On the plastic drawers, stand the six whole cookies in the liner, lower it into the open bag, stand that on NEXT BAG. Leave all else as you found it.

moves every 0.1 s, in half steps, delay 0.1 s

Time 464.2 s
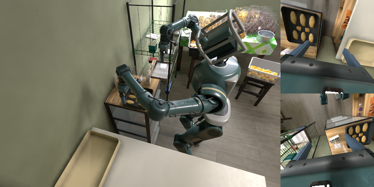C548 R532681503500600500464500407110e587637553 L465691419499600501465500406110e509648358

hold
B500503497
B498510489
B497517480
B497521476
B498520478
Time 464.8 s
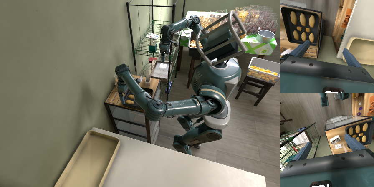C548 R534681501500600500461500408110e590637550 L464691420499600501462500408110e506648357

B498513486
hold
hold
hold
hold
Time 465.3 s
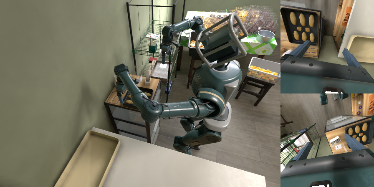C548 R536681499500600500458500409110e594637545 L462691420499600501459500409110e502648356

hold
hold
hold
R489510488501500502488 L512508489502502506460
R476524473501498504500 L524518475505502511460
R463536455503498508500 L538530460510504517460
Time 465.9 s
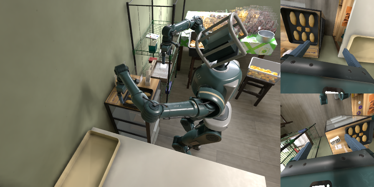C548 R535682499500600501458500409106e593637545 L463692420498600501458500409106e502648354

R452546443505498511500 L548538451512506523460
R440558430505496514500 L561544441513506528460
R432566423505496514500e426504448 L565546436514506530463
R429568418505496514500 L561544441514506527500
R428570416504496516500 L552536453514506522500
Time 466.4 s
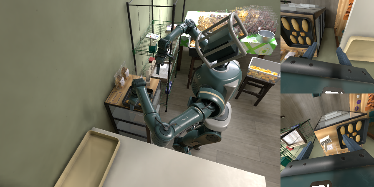C548 R521695483490599505460500408098e577638536 L476702405476596512454500411061e515658328

R428570416504496516500 L540526466509506516500
R427570419504496516500 L526516479505504511500
R427568419504496516500 L512508489
R431566421505496514500
R439556433504496512500e457528423
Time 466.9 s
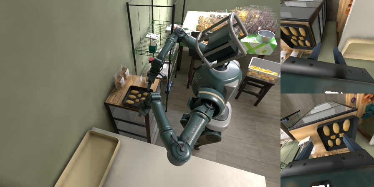C548 R501714461477597509464500407098e556646516 L485708397463590521451500413042e528667314

R450546445504496512500 L501500502
R464532460503498510500
R476520473500498507500
R487510489
hold
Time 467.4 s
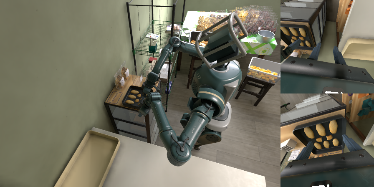C548 R489725448468594511467500406098e548652500 L485708397463591521451500413042e528667314

R498500501
hold
R500500500
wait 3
R498508501503500508500
R497518502506500515500
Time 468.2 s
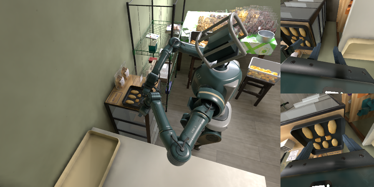C548 R489726447467594511467500406098e548653500 L485708397463591521451500413042e528666314

R497528502508500521500
R495534503510498527500
R494536502511498529500
R496534501508498529500
R497534502506498523500
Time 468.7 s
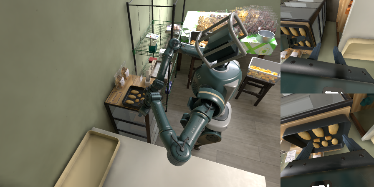C548 R487734448447583518468500405098e547653497 L485708397463591521451500413042e528666314

R497534502505500514500e493530493
R496532501503500508500e493538500
R496526501e494534502
R498516501e497520502
R500506500500500500460
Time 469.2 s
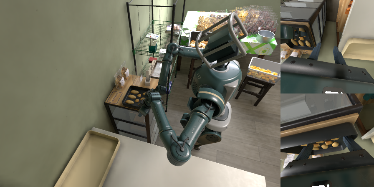C548 R486742448439576521468500405098e545660496 L485708397463591521451500413042e528666314

R500500500500500500460
R500498500500500500460
R500500500500500500460
R500500500500500500460
hold
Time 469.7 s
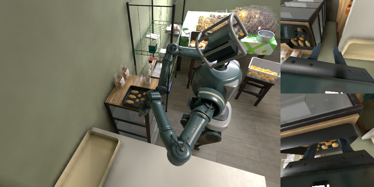C548 R486742448439576521468500405063e545661496 L485708397463591521451500413042e528666314

hold
hold
hold
hold
hold
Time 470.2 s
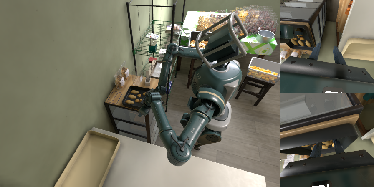C548 R486742448439576520469500405037e545661496 L485708397463591521451500413042e528666314

R500500503
R502500506
R503500510
R503502515
R504502519
R505500521
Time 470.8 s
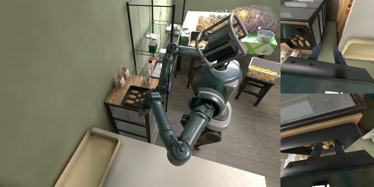C548 R487742450439576520469500405037e546660497 L485708397463591521451500413042e528666314

R507500520
R507500517
R504500509
hold
hold
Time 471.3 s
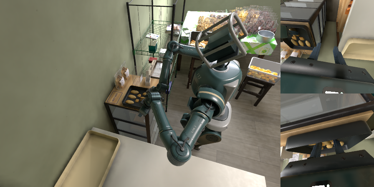C548 R489742455439576520469500405037e547659501 L485708397463591521451500413042e528666314

R498500501500500500497
R500500500500500500496
hold
R500502500499500498497
hold
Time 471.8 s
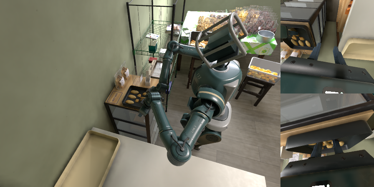C548 R489742455439576520469500405033e547659501 L485708397463591521451500413042e528666314

hold
hold
hold
hold
hold
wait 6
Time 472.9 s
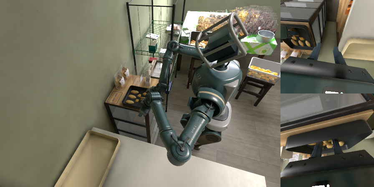C548 R489742455439577520469500405031e547659502 L485708397463591521451500413042e528666314

hold
hold
hold
hold
hold
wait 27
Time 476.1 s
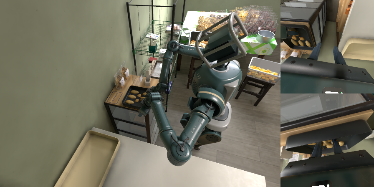C548 R488742455439577520469500405031e547659502 L485708397463591521451500413042e528666314

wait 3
R500502500
R500500500
R500498500
R500496500
R500498500500500500497
R500498500501500502508
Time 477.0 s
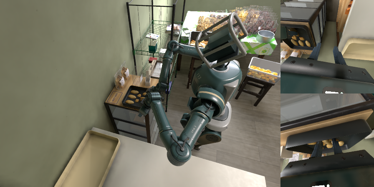C548 R489741455439577520469500405030e547659502 L485708397463591521451500413042e528666314

R502500499
R506500498
R510502497
R512504496
R509504496
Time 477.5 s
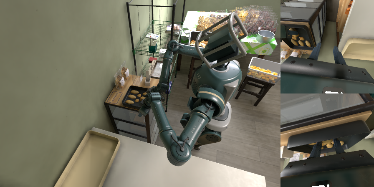C548 R490741454439576520469500405038e547659502 L485708397463591521451500413042e528666314

R503502498500500500497
R500500500500500500496
hold
R500500500500500500497
hold
hold
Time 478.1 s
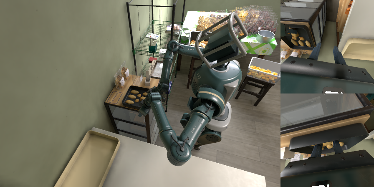C548 R491742454439576520469500405033e547659501 L485708397463591521451500413042e528666314

hold
R498498501
R497494502
R497482502
R497470500
R498462501
R500464500
